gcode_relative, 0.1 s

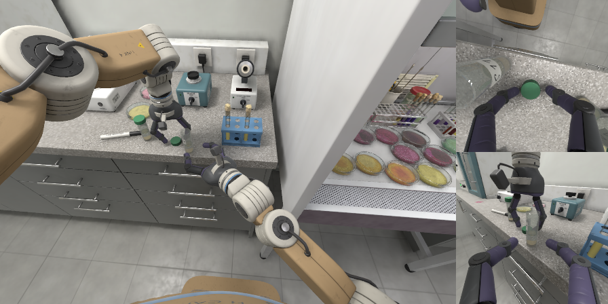R 457 126 54, 71 67 -21, 68 -73 0, 47, tips 0 -32 146, 0 32 147. L 532 222 21, 1 0 -100, -24 97 0, 44, tips 0 31 146, 0 -30 146. Camera 98 7 480, 65 5 -76, 8 -100 0

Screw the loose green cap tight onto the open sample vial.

T1 G91 G1 X0.0 Y0.0 Z0.0 A0.0 B0.0 C0.0 S46.6
T2 G91 G1 X-0.1 Y0.2 Z-1.7 A0.0 B0.0 C0.0 S45.4
